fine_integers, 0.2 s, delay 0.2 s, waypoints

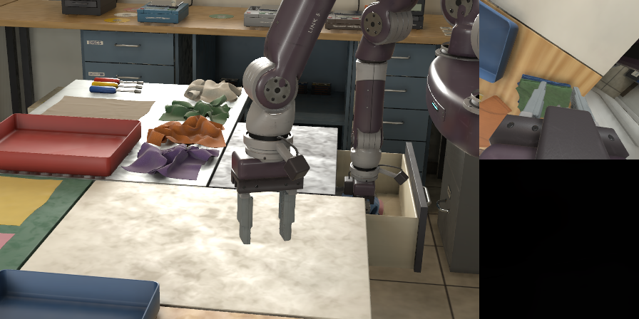R 237 -371 682, -1 -7 -100, 1 -100 7, 94. L 412 330 974, 0 0 -100, -94 -35 0, 50. Base. Camera 329 1336 1456, 11 -93 -34, -99 -13 2
23726,-37113,68202,30701,221,-88,9378,41188,32964,97362,-25812,17843,19,5023,0,0,0

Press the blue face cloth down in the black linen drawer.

23770,-37426,69375,30604,195,-110,9393,41161,32961,97376,-25760,18052,-32,5022,1,73,0
